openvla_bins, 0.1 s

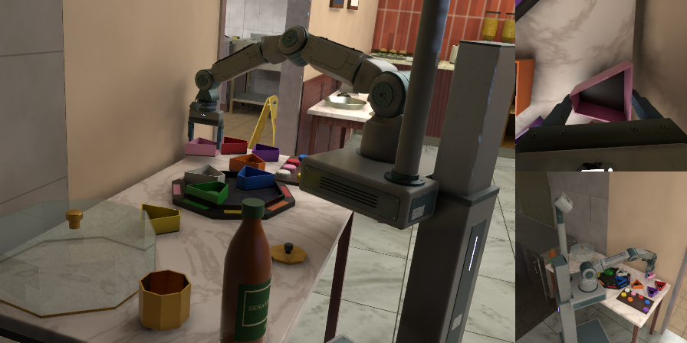R -184 -97 1810, -8 95 30, -95 -17 26, 94. Base. Camera 541, 8 -95 -31

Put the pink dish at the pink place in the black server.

129 121 113 128 124 127 213 128 128 128
